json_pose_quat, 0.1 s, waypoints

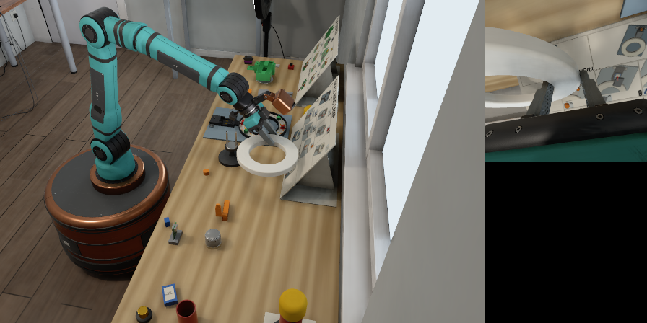R 710 -456 145, 56 -25 -79, 40 92 0, 43. Camera 426 -1578 1029, 12 75 -65, 99 -16 0
{"arm": {"position": [0.710, -0.456, 0.145], "rotation": [0.319, 0.193, 0.925, -0.069], "gripper": 0.043}}

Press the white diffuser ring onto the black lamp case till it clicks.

{"arm": {"position": [0.736, -0.343, 0.131], "rotation": [0.319, 0.186, 0.927, -0.065], "gripper": 0.033}}
